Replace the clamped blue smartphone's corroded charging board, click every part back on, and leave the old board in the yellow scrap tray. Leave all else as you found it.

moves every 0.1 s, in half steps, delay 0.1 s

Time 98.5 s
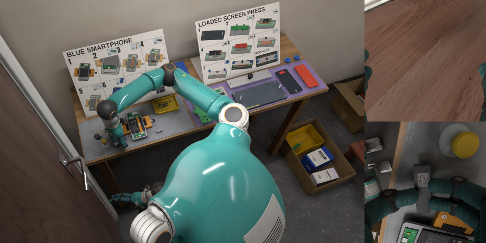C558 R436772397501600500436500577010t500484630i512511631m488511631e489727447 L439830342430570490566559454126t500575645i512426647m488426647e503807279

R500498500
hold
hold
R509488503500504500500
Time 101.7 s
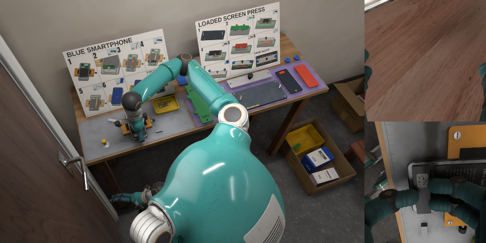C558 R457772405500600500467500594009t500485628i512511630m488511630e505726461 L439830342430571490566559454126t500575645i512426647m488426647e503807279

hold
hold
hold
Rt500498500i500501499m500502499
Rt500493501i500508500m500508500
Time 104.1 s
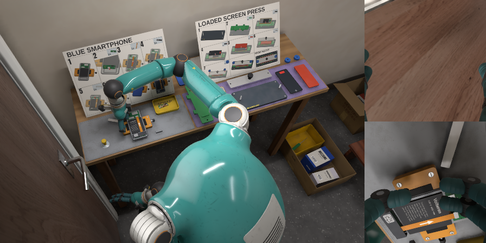C558 R439769418501600500499500600030t500476629i512523631m488523631e501724458 L439830342430570490566559454126t500575645i512426647m488426647e503807279

R447506537502530499500
R458512528500522500500
R472518519501512502500
R488514510
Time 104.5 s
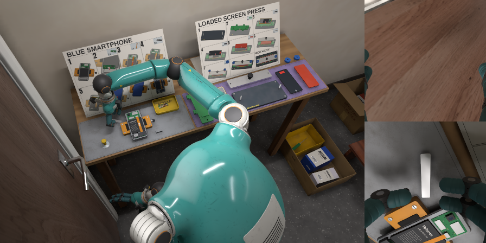C558 R429771425501600500518500598030t500476629i512523631m488523631e496724454 L439830342430571490566559454126t500575645i512426647m488426647e503807279

hold
R500500500
hold
R500500500500502500500
R500508500500504500500
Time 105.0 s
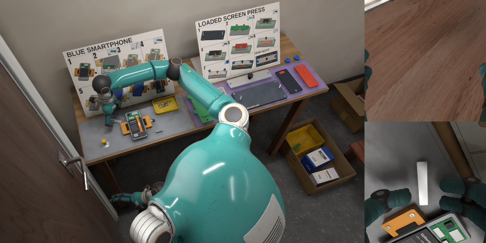C558 R428772426500600500518500598030t500476629i512523631m488523631e496725453 L439830342430571490566559454126t500575645i512426647m488426647e503807279

R500516500500506500500
R500518500
R499514498
R499512498
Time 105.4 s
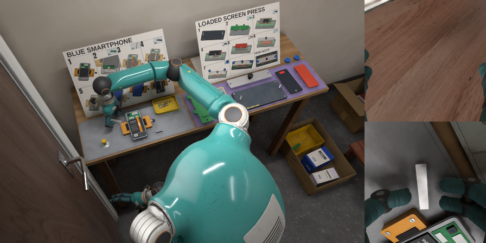C558 R428774426500600500522500598030t500476629i512523631m488523631e496727454 L439830342430571490566559454126t500575645i512426647m488426647e503807279

R500508500
hold
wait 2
Rt500507500i500495500m500495500
hold
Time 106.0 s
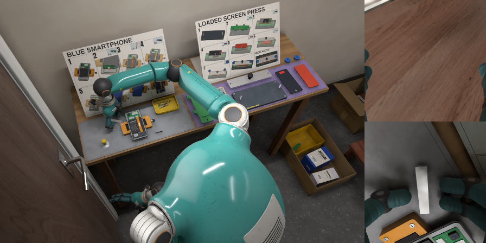C558 R428776425500600500521499598030t500476629i512523631m488523631e496727454 L439830342430571490566559454126t500575645i512426647m488426647e503807279

Ri500495500m500495500
Ri500495500m500495500
Rt500501500i500495500m500495500
Rt500502500i500495500m500495500
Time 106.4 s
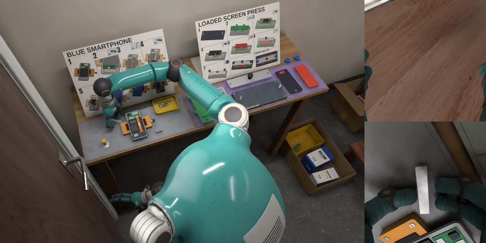C558 R428776425500600500521500598018t500483629i512517631m488517631e496727454 L439830342430570490566559454126t500575645i512426647m488426647e503807279

Rt500503500i500495500m500495500
Rt500503500i500495500m500495500
Rt500504500i500495500m500495500
Rt500504500i500495500m500495500
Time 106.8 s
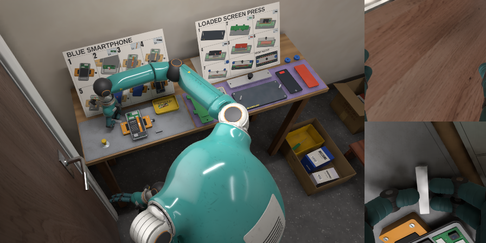C558 R428776425500600500521500598009t500486630i512511631m488511631e496727454 L439830342430570490566559454126t500575645i512426647m488426647e503807279

Rt500499500i500499500m500499500
R500502500t500501498i500498498m500498498
Rt500502498i500498498m500498498
hold
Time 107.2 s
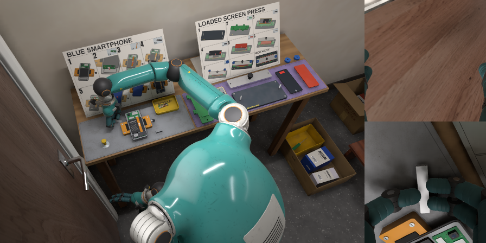C558 R428776426500600500522500598006t500487630i512509631m488509631e496727454 L439830342430570490566559454126t500575645i512426647m488426647e503807279

R500500500t500503499m500498499
R500496500
R500492500i500498499
R500488500
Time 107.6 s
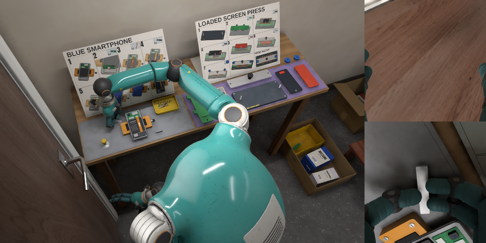C558 R428776426500600500521500598004t500488629i512509630m488509630e496727454 L439830342430571490566559454126t500575645i512426647m488426647e503807279

R500486500
R500482500
R500484500
hold
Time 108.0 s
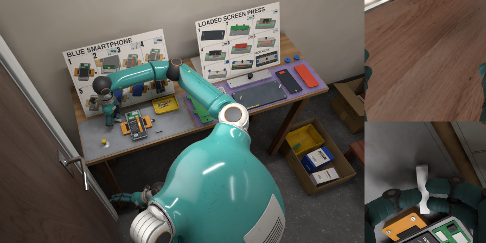C558 R428773425500600500521500598004t500488629i512509630m488509630e496726453 L439830342430571490566559454126t500575645i512426647m488426647e503807279

R500498500
hold
hold
R511488501500494500500
R524476503500486500500
